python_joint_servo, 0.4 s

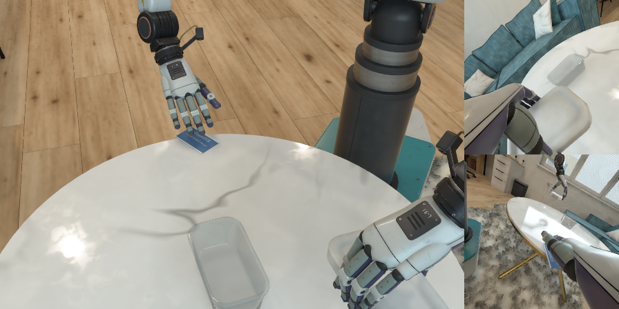R joints 17 87 -76 103 19 22 33, 233 -349 453, -6 22 -97, 69 71 12, 26, tips 56 104 74, 26 140 92, 4 148 99, -18 140 95, -40 120 81. L joints 70 49 -77 96 69 -43 -2, 578 143 582, 0 0 -100, -67 74 0, 93, tips 15 9 122, 21 -100 120, 3 -97 123, -13 -96 119, -28 -93 102. Torso joints 170. Camera 996 155 1097, -68 -37 -64, -48 88 0
right.servo_j([0.300, 1.510, -1.322, 1.801, 0.330, 0.385, 0.568])
right.gripper.move(0.026)
right.move_thumb(0.056, 0.104, 0.074)
right.move_index(0.026, 0.140, 0.092)
right.move_middle(0.004, 0.148, 0.099)
right.move_ring(-0.018, 0.140, 0.095)
right.move_little(-0.040, 0.120, 0.081)
left.servo_j([1.223, 0.858, -1.343, 1.677, 1.197, -0.744, -0.039])
left.gripper.move(0.093)
left.move_thumb(0.015, 0.009, 0.122)
left.move_index(0.021, -0.100, 0.120)
left.move_middle(0.003, -0.097, 0.123)
left.move_ring(-0.013, -0.096, 0.119)
left.move_little(-0.028, -0.093, 0.102)
torso.move(0.170)

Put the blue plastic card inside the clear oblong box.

right.servo_j([0.263, 1.427, -1.333, 1.577, 0.415, 0.788, 0.387])
right.move_index(0.026, 0.141, 0.092)
right.move_middle(0.005, 0.149, 0.097)
right.move_ring(-0.018, 0.141, 0.092)
right.move_little(-0.040, 0.120, 0.082)
left.servo_j([1.223, 0.859, -1.342, 1.678, 1.197, -0.745, -0.037])
left.gripper.move(0.078)
left.move_thumb(0.012, -0.025, 0.122)
left.move_index(0.021, -0.083, 0.123)
left.move_middle(0.004, -0.082, 0.123)
left.move_ring(-0.012, -0.086, 0.120)
